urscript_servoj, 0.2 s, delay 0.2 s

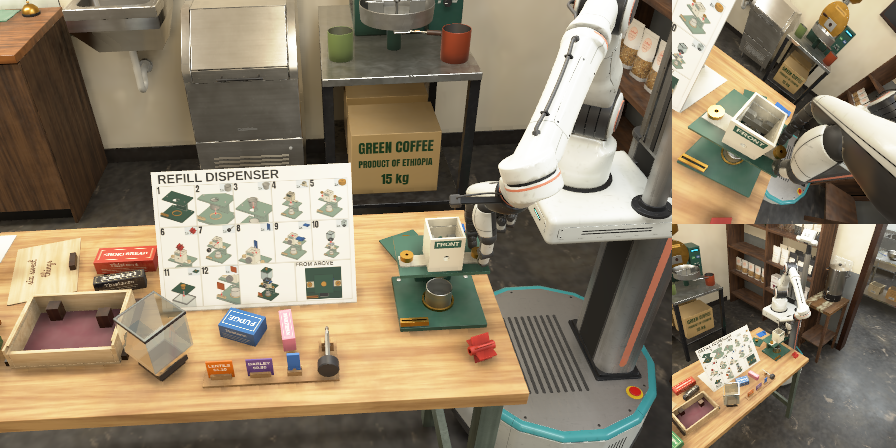R joints -57 26 92 -57 114 113, 398 345 153, 1 1 -100, 0 -100 -1, 17, tips 17 40 178, 26 92 179, 9 63 107, -13 58 96, -30 56 85. Torso joints 531. Base. Camera 705 1273 940, -2 -80 -61, -100 5 -3
servoj([-0.9870, 0.4480, 1.6114, -1.0014, 1.9929, 1.9769])
rq_move(224)
set_thumb([0.017, 0.040, 0.178])
set_index([0.026, 0.092, 0.179])
set_middle([0.009, 0.063, 0.107])
set_ring([-0.013, 0.058, 0.096])
set_little([-0.030, 0.056, 0.085])
set_torso([0.531])
set_base([0.000, 0.000, 0.0000])

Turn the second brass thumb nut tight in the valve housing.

rq_move(255)
set_thumb([0.004, 0.053, 0.177])
set_index([0.039, 0.080, 0.178])
set_middle([0.009, 0.063, 0.106])
set_ring([-0.013, 0.058, 0.095])
set_little([-0.029, 0.056, 0.085])
set_base([0.000, 0.000, -0.0002])
